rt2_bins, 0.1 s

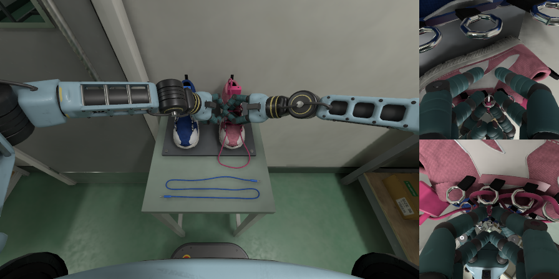R 544 -64 948, 41 76 -51, -79 2 -61, 2, tips 19 -8 131, 19 10 131, -19 6 130, -19 -6 130. L 564 -25 923, 48 -52 -71, 82 -3 57, 13, tips 19 15 131, 19 -14 131, -19 -14 131, -19 14 131. Base. Head 0 55. Camera 142 0 1370, 56 0 -83, 0 -100 0

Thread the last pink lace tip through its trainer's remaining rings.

0 128 129 128 128 128 128 255 128 128 128 128 128 128 128 128 128 128 128 128 128 128 128 128 128 128 224 128 128 128 128 128 128 128 128 128 128 128 128 128 128 128 128 128
